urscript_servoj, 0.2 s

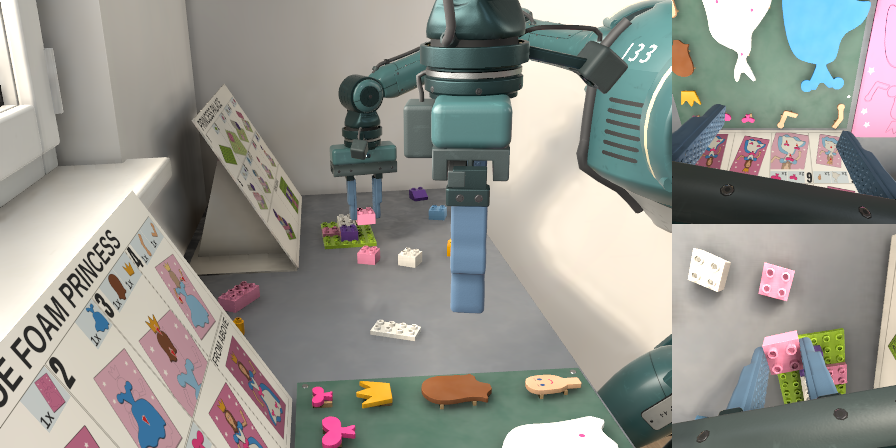R joints 101 56 -114 94 96 -75 107, 481 -321 71, -1 1 -100, 95 32 0, 31. L joints 24 115 -6 125 120 -92 28, 287 383 269, 0 0 -100, 0 100 0, 110. Torso joints 264. Base. Camera 281 865 461, 20 -93 -32, -98 -19 -4
servoj([1.7663, 0.9803, -1.9980, 1.6440, 1.6711, -1.3029, 1.8676]) # right
rq_move(184) # right
servoj([0.4215, 2.0047, -0.1107, 2.1744, 2.0893, -1.6121, 0.4973]) # left
rq_move(0) # left
set_torso([0.264])
set_base([0.000, 0.000, 0.0000])

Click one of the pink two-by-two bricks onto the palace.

servoj([1.7400, 0.9788, -1.9762, 1.4780, 1.6910, -1.3220, 1.7319]) # right
rq_move(255) # right
servoj([0.4205, 2.0052, -0.1099, 2.1743, 2.0893, -1.6121, 0.4973]) # left
